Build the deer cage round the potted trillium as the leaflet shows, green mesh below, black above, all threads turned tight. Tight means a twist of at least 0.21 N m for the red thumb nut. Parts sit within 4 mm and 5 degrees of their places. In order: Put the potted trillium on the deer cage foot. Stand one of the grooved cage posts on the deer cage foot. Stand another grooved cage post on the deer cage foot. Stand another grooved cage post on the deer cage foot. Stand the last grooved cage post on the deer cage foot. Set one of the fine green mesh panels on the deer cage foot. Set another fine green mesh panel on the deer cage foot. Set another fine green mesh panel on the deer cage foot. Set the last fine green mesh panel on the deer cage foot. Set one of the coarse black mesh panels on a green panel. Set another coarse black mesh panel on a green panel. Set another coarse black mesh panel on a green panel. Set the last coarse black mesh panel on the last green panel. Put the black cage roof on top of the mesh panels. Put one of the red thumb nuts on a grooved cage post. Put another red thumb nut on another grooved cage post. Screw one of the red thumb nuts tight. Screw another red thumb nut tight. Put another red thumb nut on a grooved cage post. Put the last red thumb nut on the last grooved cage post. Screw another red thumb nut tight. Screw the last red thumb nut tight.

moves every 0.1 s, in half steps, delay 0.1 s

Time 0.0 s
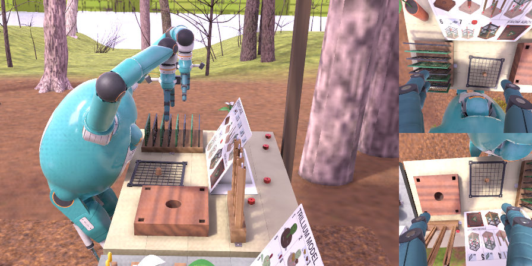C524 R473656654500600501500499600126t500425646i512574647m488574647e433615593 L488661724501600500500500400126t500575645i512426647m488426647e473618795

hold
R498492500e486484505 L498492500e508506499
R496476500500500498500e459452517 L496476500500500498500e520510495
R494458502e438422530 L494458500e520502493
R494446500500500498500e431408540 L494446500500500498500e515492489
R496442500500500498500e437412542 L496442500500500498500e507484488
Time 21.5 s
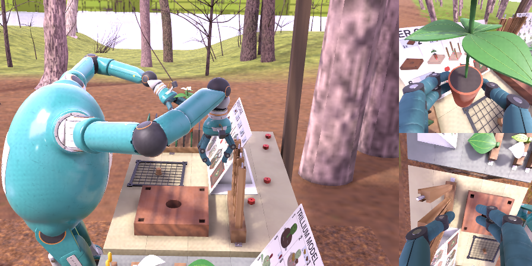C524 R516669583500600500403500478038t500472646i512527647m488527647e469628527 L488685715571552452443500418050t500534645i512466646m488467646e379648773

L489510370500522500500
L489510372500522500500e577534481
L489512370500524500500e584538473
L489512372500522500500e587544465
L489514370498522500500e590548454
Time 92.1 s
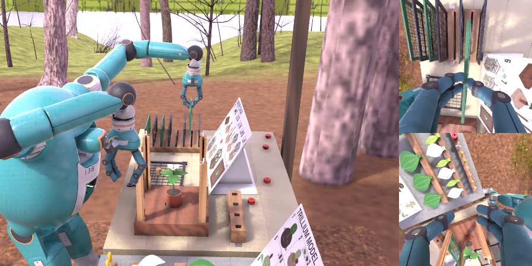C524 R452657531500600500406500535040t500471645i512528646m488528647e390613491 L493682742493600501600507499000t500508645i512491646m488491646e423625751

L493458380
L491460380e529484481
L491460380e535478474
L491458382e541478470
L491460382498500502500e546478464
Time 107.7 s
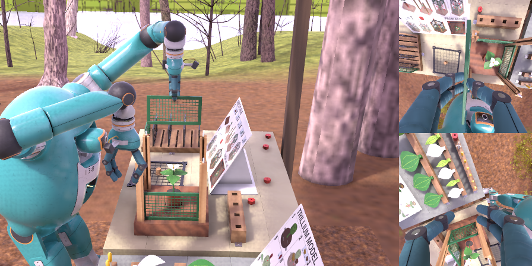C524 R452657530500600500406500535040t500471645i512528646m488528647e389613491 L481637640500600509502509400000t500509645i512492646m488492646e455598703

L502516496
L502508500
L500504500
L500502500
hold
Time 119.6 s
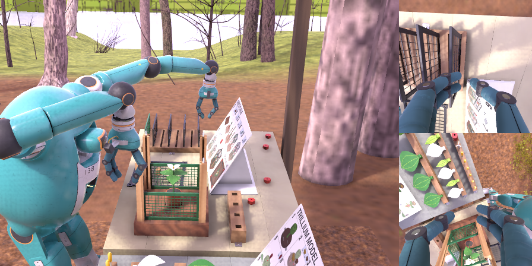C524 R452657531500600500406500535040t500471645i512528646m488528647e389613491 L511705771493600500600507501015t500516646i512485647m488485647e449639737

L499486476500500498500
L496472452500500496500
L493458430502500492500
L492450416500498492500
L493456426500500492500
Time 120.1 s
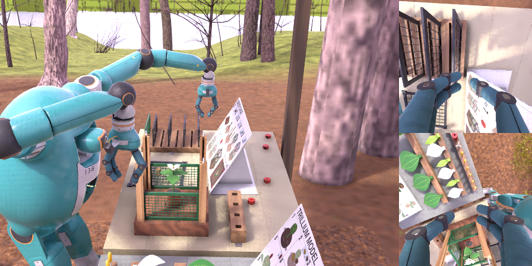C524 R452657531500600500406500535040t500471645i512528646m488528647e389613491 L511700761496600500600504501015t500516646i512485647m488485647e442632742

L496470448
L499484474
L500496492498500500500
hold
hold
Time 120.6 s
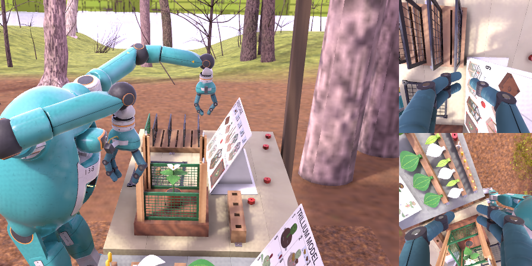C524 R452658531500600500406500535040t500471645i512528646m488528647e390613491 L510693749500600500600500501015t500516646i512485647m488485647e436627745

B499500501
B493497510
B483491527
B473485544
B465481556
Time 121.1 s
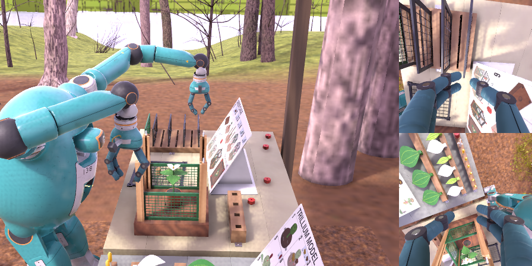C524 R453658534499600500404499530040t500471645i512528646m488528647e391613491 L498694755499600500600501506015t500516646i512485647m488485647e428627746

B462480560
B464481558
B470484549
B479488534
B491495516
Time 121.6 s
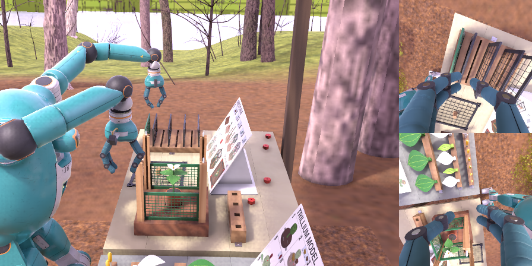C524 R447657544500600500400500509040t500471645i512528646m488528647e398613490 L446693770500600500596500527015t500516646i512485647m488485647e380627747

hold
hold
hold
hold
hold
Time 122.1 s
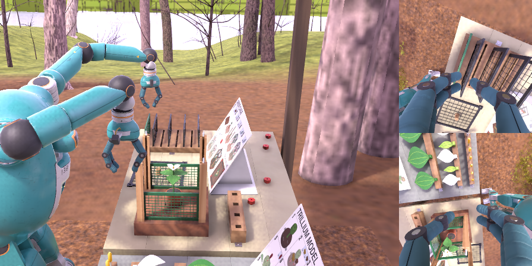C524 R449658545500600500400500508040t500471645i512528646m488528647e399613490 L444693771500600500596500528015t500516646i512485647m488485647e374627747

hold
hold
hold
hold
L485522501499522506500
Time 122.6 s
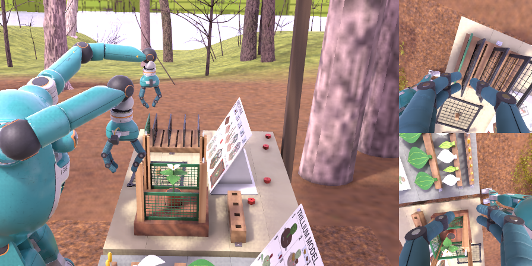C524 R448657545500600500400500508040t500471645i512528646m488528647e399613490 L444693771500600500596500528015t500516646i512485647m488485647e374627747

L474546504500544510500
L478552505500542510500
L489542504499528506500
L496528501500514502500
L498516500
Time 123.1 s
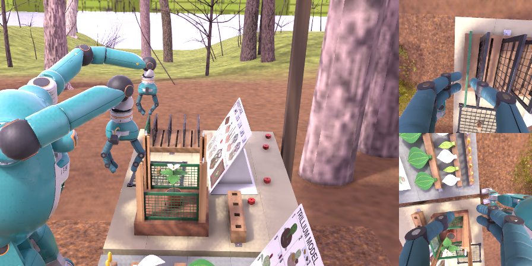C524 R448657545500600500400500508040t500471645i512528646m488528647e399613490 L439704772493600500600507500015t500516646i512485647m488485647e375630747

L500508500
hold
L500502500
hold
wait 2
L503520497
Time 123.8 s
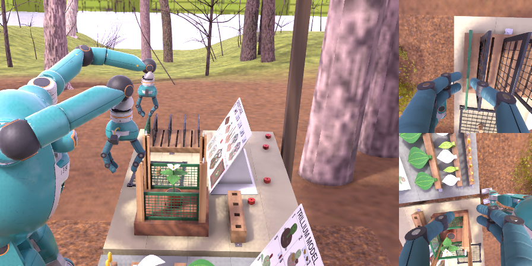C524 R448657545500600500400500508040t500471645i512528646m488528647e399613490 L439705772493600500600507499015t500516646i512485647m488485647e375631747

L506538493
L504542493
L501536496
L500522498
hold
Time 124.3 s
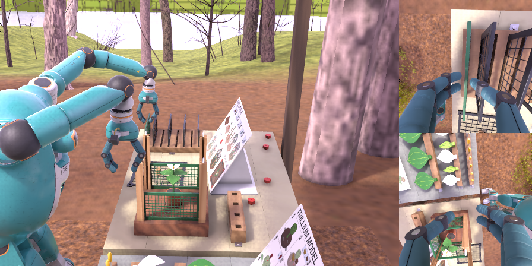C524 R448657545500600500400500508040t500471645i512528646m488528647e399613490 L440714771493600500600507499015t500516646i512485647m488485647e377633747

hold
Lt500495500i500505500m500504500
Lt500494500i500506500m500505500
Lt500494500i500506500m500505500
Lt500494500i500506500m500505500
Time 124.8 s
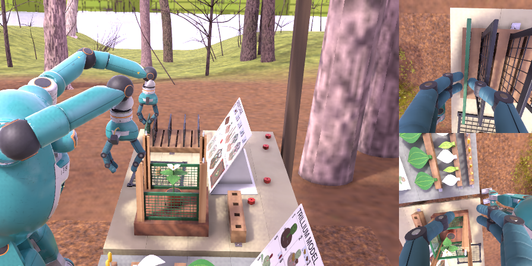C524 R448657545500600500400500508040t500471645i512528646m488528647e399613490 L440714771493600500600507499007t500512646i512489647m488488647e377634747

Lt500494500i500506500m500505500
Lt500499499i500501499m500506500
Lt500489494i500510495m500508496
Lt500478488i500517491m500515492
Lt500470482i500523488m500520488
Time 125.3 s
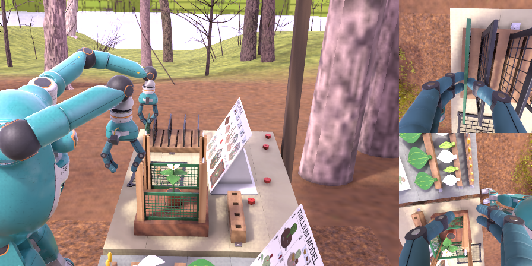C524 R448657545500600500400500508040t500471645i512528646m488528647e399613490 L440714771493600500600507499002t500510646i512491647m488492647e377634747

hold
Lt500473483m500521489
hold
hold
L500472500
L500440498
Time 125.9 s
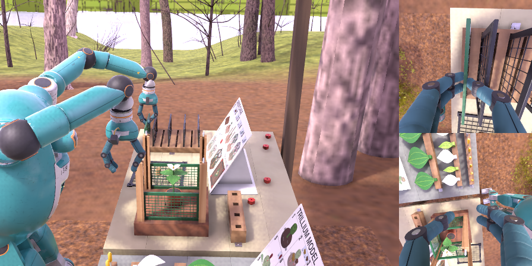C524 R448657545500600500400500508040t500471645i512528646m488528647e399613490 L440715771493600500600507499000t500508645i512492647m488492646e377634747

L500416484
L499408463
L499410434
L501418412500500502500
L500426397e489474493
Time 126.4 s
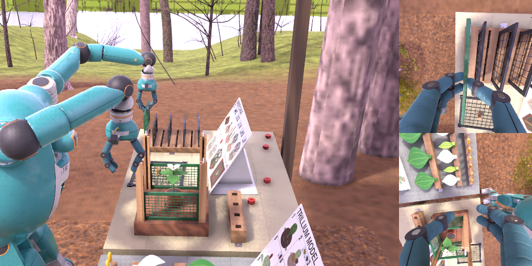C524 R448657545500600500400500508040t500471645i512528646m488528647e399613490 L440693762494600501600506499000t500508645i512492647m488492646e372627747

L501436391e498476491
L502442387e509480490
L503450384e517484490
L506446380498500501500e526484488
L506444382e533478481
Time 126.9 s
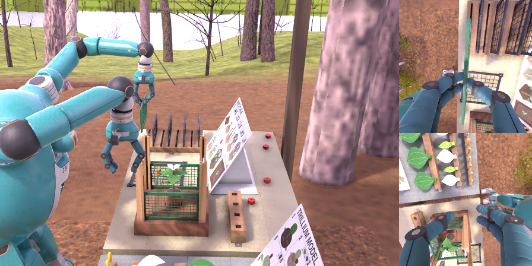C524 R448658545499600500400499508040t500471645i512528646m488528647e399613490 L440676732493600501600507499000t500508645i512492647m488492646e372621745

L504450382e543474473
L506452382e548472470
L508456383e556472464
L510454379498500501500e560466455
L510456381499500504500
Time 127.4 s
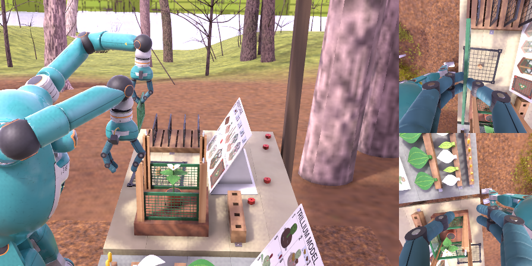C524 R448657545500600500400500508040t500471645i512528646m488528647e399613490 L442662700493600501600507499000t500508645i512492647m488492646e384614738

L510456381499500504500
L512458382
L512458380
L512458380
L514460380500500502500e549466409
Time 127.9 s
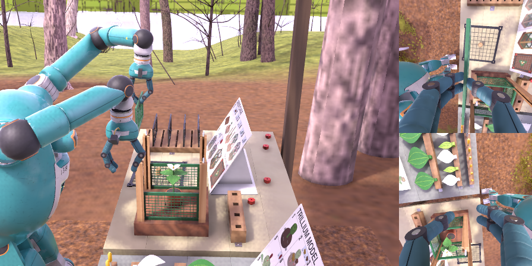C524 R448657545500600500400500508040t500471645i512528646m488528647e399613490 L445650666491600501600509499000t500508645i512492647m488492646e401605720

L516460381e545468400
L517462379e540474394
L518466381e532480392
L518472381
L518480391
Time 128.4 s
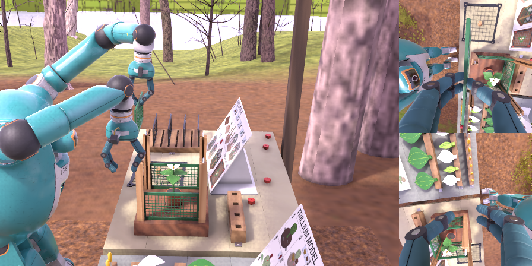C524 R448657545500600500400500508040t500471645i512528646m488528647e399613490 L450639633490599501599510499000t500508645i512492647m488492646e413597692

L516492409
L512506443
L506514477
L501514496
L500510500
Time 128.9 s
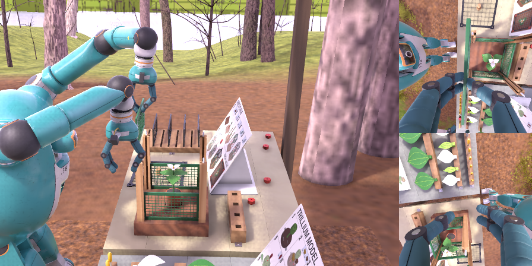C524 R448657545500600500400500508040t500471645i512528646m488528647e399613490 L453638613490600501599510499000t500508645i512492647m488492646e417598671

L500506500
hold
hold
hold
hold
L505520495509500498500t500474484m500522488
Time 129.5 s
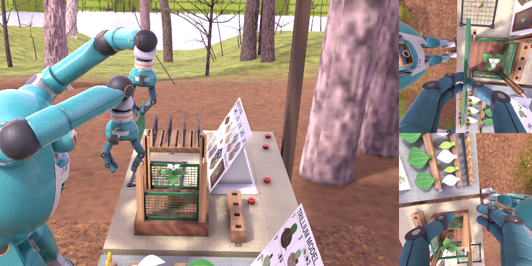C524 R448657545500600500400500508040t500471645i512528646m488528647e399613490 L453640613490600500600510499000t500508645i512492647m488492646e418598672

L508538492517500498500
L506536491513500499500
L503520497
L500512500
L500508500498500500500
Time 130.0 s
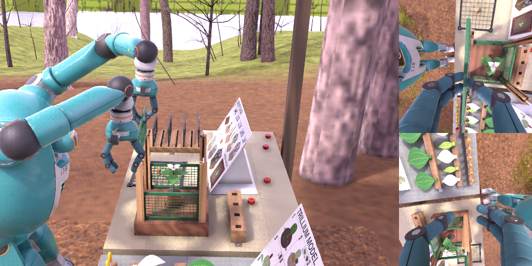C524 R448657545500600500400500508040t500471645i512528646m488528647e399613490 L455647611491599508600509500000t500508645i512492647m488492646e419600668

L500508502494500499500
L498510508490500500500
L500508510492500500500
L500504510494498501500
hold
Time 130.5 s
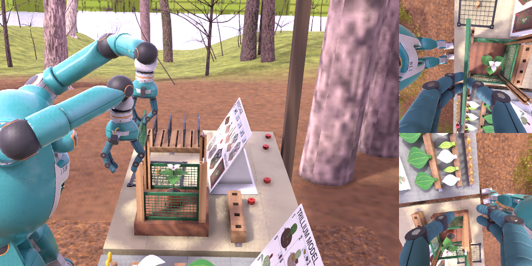C524 R448657545500600500400500508040t500471645i512528646m488528647e399613490 L455649613492600503600508499000t500508645i512492647m488492646e420601673

L500500500
hold
hold
hold
L500528502
L500560500
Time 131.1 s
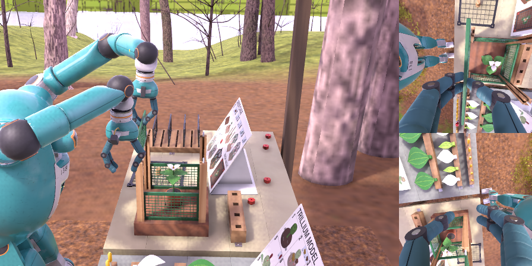C524 R448657545500600500400500508040t500471645i512528646m488528647e399613490 L455649613492600501600508500000t500508645i512492647m488492646e420602674

L502586500
L500600500e518534512
L498608500e518538510
L498606500e519542507
L500610502e521548505
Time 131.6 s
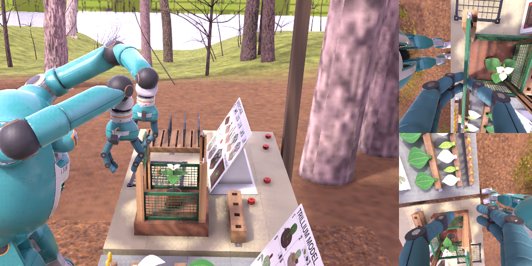C524 R448657545500600500400500508040t500471645i512528646m488528647e399613490 L455673613492600502600508500000t500508645i512492647m488492646e424610677

L500606500e520548501
L500594500e516546500
L500574500e511536498
L498550500
L498530501
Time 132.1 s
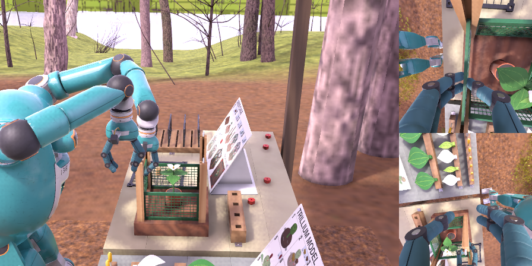C524 R448657545500600500400500508040t500471645i512528646m488528647e399613490 L455700613492600502600508500000t500508645i512492647m488492646e429623677

L500512500
L500504500
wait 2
L500502500t500486494i500512495m500512495
L500500500t500500501i500501500m500501500
Lt500502500i500499500m500499500
L500494500t500502500i500497500m500497500
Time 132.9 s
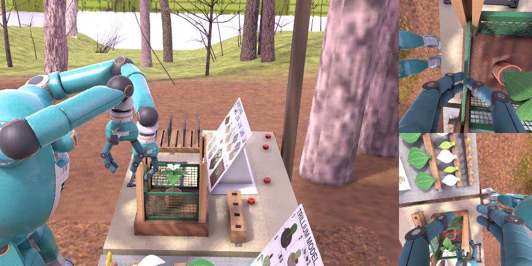C524 R448658545500600500400500508040t500471645i512528646m488528647e399613490 L455704613492600502600508500001t500509646i512491647m488491647e430624677

L500470500t500503499i500496500m500496500
L500438502t500505499i500494499m500494499
L500406508m500496500
L502386519i500497500
L502384542
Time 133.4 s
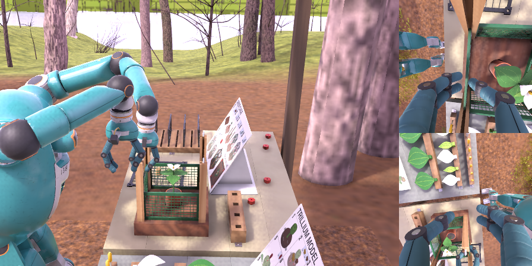C524 R448657545500600500400500508040t500471645i512528646m488528647e399613490 L455691614492600502600508500013t500515645i512485646m488485646e428618678

L503394564
L503414589
L501438607
L500462619e459484587
L501480626
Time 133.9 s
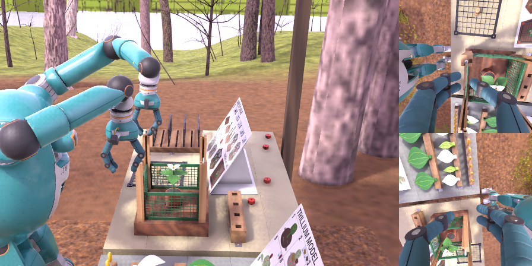C524 R448657545500600500400500508040t500471645i512528646m488528647e399613490 L455665634492600501600508500015t500516645i512484647m488485647e419607695

L500496628
L500506628
L500516628
L500522628e450522570
L498526627e446518563
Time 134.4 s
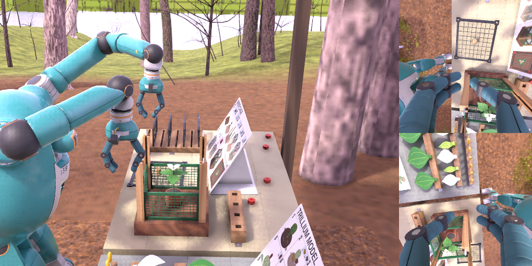C524 R448657545500600500400500508040t500471645i512528646m488528647e399613490 L455664669492600501600508500015t500516645i512484647m488485647e406610719

L496530627
L495534624500502500500
L495536624
L495538624500500498500
L495540622
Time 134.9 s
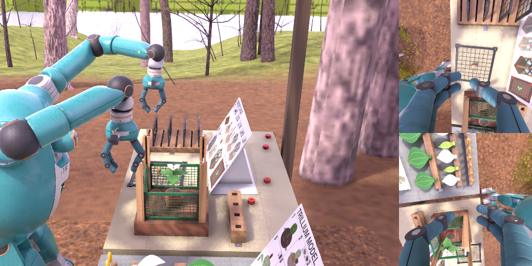C524 R448657545500600500400500508040t500471645i512528646m488528647e399613490 L454673704491600501600509499015t500516645i512484647m488485647e392617735

L493542622e461516526
L493544622
L492546621500500498500
L492548619
L490550619
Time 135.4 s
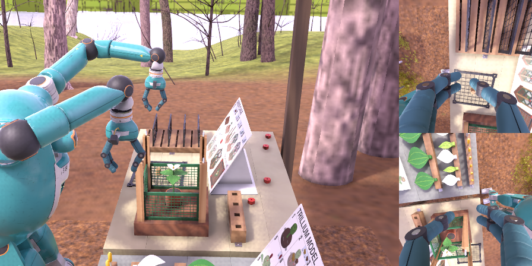C524 R448657545500600500400500508040t500471645i512528646m488528647e399613490 L452685738492600500600508499015t500516645i512484647m488485647e382623742

L491552617
L492556603
L492558586500502498500
L496548552
L501534521
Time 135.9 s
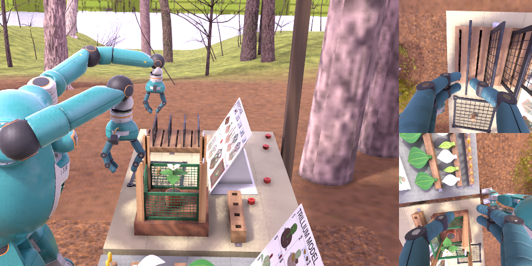C524 R448657545500600500400500508040t500471645i512528646m488528647e399613490 L449700768492600499600508499015t500516645i512484647m488485647e384631744

L501520504
L500512500
L500508498
hold
hold
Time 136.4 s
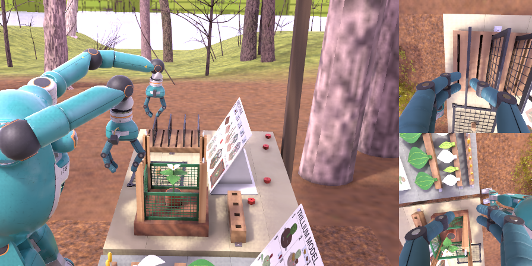C524 R448657545500600500400500508040t500471645i512528646m488528647e399613490 L449705771493600500600507499015t500516645i512484647m488485647e385634744

L500500500
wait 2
L500518502e507500498
L501536502
L502540500
L500536500
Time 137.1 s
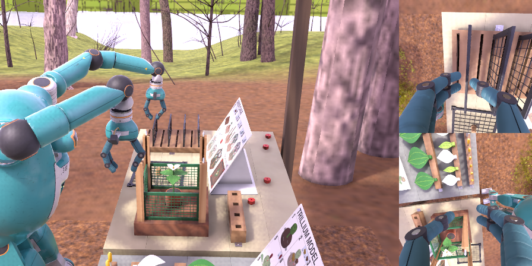C524 R448657545500600500400500508040t500471645i512528646m488528647e399613490 L449709771493600500600507499015t500516645i512484647m488485647e386634744

L500520500
L500506500
hold
Lt500496500i500505500m500504500
Li500506500m500505500
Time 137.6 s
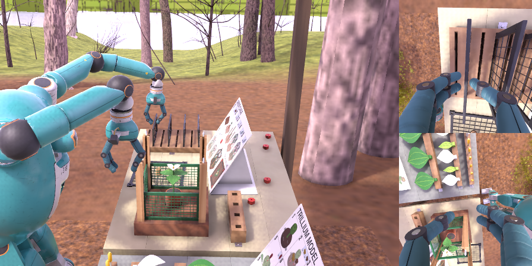C524 R448657545500600500400500508040t500471645i512528646m488528647e399613490 L449714771493600500600507499015t500516645i512484647m488485647e387636744

Lt500496500m500505500
Lt500496501i500506500m500505500
Lt500496501i500506500m500505500
Lt500498500i500506500m500506500
Lt500494497i500505498m500504498
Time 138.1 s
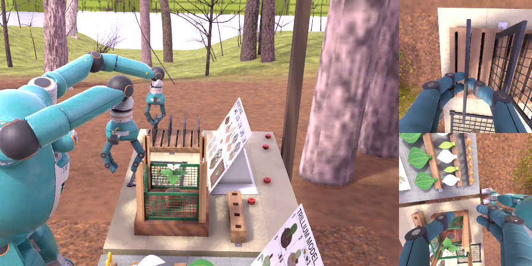C524 R448657545500600500400500508040t500471645i512528646m488528647e399613490 L449714771493600500600507499003t500511647i512491648m488491647e387636744

Lt500484491i500512493m500511494
Lt500474485i500519489m500518490
Lt500472483i500521488m500521489
Lt500473484
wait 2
L502474500
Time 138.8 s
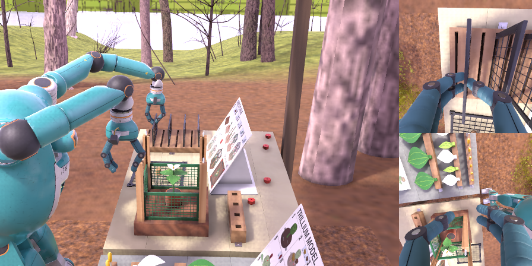C524 R448657545500600500400500508040t500471645i512528646m488528647e399613490 L449714771493600500600507499000t500509645i512492646m488492646e387636744

L500448498
L500444492
L499450479
L500448449
L500448416
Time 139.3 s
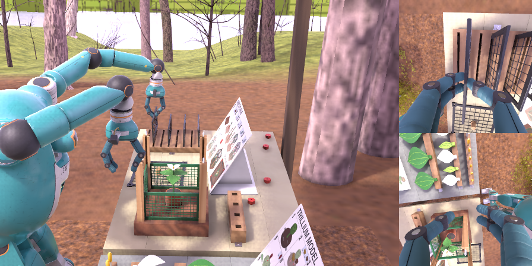C524 R448657545500600500400500508040t500471645i512528646m488528647e399613490 L449703769493600500600507499000t500509645i512492646m488492646e384632744

L499462391
L501478377
L500490372e503484495
L500494372e513484491
L499494374e524488487
